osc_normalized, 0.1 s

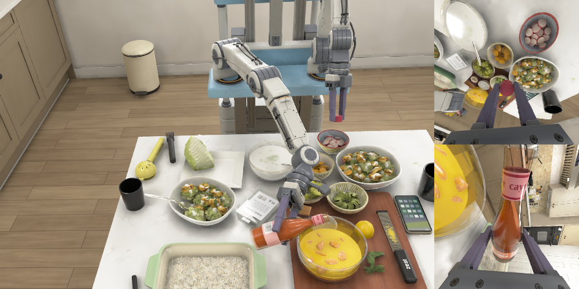R 1049 -41 153, 89 -35 -28, 17 -33 93, 62. L 627 169 226, 42 -2 -91, -51 83 -25, 30. Camera 1782 -124 1035, -78 -7 -62, -4 100 -6

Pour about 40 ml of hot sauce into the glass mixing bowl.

[0.000, 0.000, 0.000, 0.000, 0.000, 0.000, -0.28, 0.000, 0.000, 0.000, 0.000, 0.000, 0.000, 0.37]
